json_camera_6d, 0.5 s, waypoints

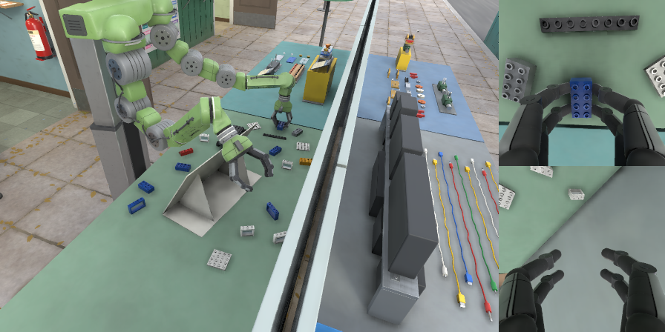R 26 43 932, 56 82 7, 80 -56 22, 60, tips 18 -38 146, 18 38 147, -18 38 147, -18 -38 147. L 176 -231 1714, -5 79 61, -95 -23 22, 24, tips 18 19 146, 18 -22 146, -18 -20 146, -18 20 145. Base. Camera 880, 5 -79 -61
{"right": {"position": [0.026, 0.043, 0.932], "rotation": [-0.223, 0.070, 0.972, 0.797, -0.561, 0.224], "gripper": 0.060, "thumb": [0.018, -0.038, 0.146], "index": [0.018, 0.038, 0.147], "middle": [-0.018, 0.038, 0.147], "ring": [-0.018, -0.038, 0.147]}, "left": {"position": [0.176, -0.231, 1.714], "rotation": [-0.316, 0.566, -0.761, -0.948, -0.229, 0.223], "gripper": 0.024, "thumb": [0.018, 0.019, 0.146], "index": [0.018, -0.022, 0.146], "middle": [-0.018, -0.020, 0.146], "ring": [-0.018, 0.020, 0.145]}, "base": [0.000, 0.000, 0.000]}

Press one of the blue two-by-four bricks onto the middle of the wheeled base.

{"right": {"position": [0.025, 0.043, 0.932], "rotation": [-0.223, 0.070, 0.972, 0.797, -0.561, 0.223], "gripper": 0.060, "thumb": [0.018, -0.038, 0.147], "index": [0.018, 0.039, 0.147], "middle": [-0.018, 0.039, 0.147], "ring": [-0.018, -0.038, 0.147]}, "left": {"position": [0.178, -0.273, 1.683], "rotation": [-0.308, 0.568, -0.763, -0.950, -0.223, 0.217], "gripper": 0.010, "thumb": [0.018, -0.013, 0.129], "index": [0.018, 0.023, 0.118], "middle": [-0.018, 0.025, 0.117], "ring": [-0.018, -0.022, 0.119]}, "base": [0.000, 0.000, 0.000]}
